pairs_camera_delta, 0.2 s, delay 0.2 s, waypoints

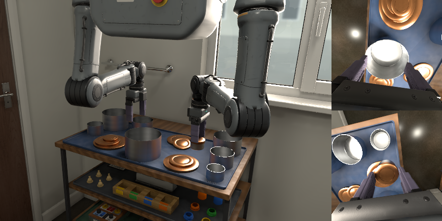R 128 102 1070, -3 96 29, -47 24 -85, 59. L -134 23 1230, -3 96 29, 47 -24 85, 94. Base. Camera 576, 3 -96 -29

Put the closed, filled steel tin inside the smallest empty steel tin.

R: position x=-1 y=+0 z=+1 rotation rx=+0.1 ry=+0.0 rz=+0.4 grip=-4 | L: position x=-2 y=+0 z=+0 rotation rx=+0.0 ry=-0.2 rz=+0.0 | base forward=+1 left=-64 turn_left=-0.1
